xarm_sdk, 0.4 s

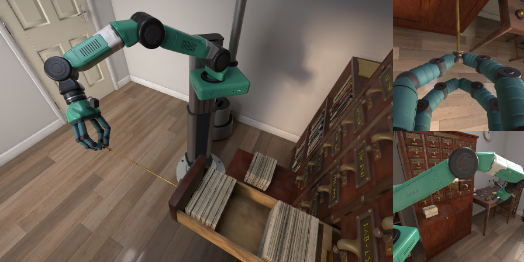R 454 -540 1146, 64 22 -74, 66 -66 37, 7, tips 18 -11 147, 18 12 147, -18 6 145, -18 -6 145. Camera 913 -352 1637, -66 21 -73, 27 96 3
arm.set_servo_cartesian([453.6, -540.2, 1146.2, 153.3, -34.4, 60.9])
arm.set_gripper_position(46)
arm.move_thumb(18.0, -11.0, 146.7)
arm.move_index(18.4, 11.8, 147.2)
arm.move_middle(-18.4, 5.7, 145.4)
arm.move_ring(-18.4, -5.6, 145.5)

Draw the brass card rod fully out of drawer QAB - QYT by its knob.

arm.set_servo_cartesian([410.8, -581.1, 1147.6, 154.2, -31.4, 59.0])
arm.set_gripper_position(0)
arm.move_thumb(19.0, -1.5, 141.7)
arm.move_index(17.4, -4.6, 140.2)
arm.move_middle(-18.4, -6.8, 138.9)
arm.move_ring(-18.4, 6.9, 139.0)
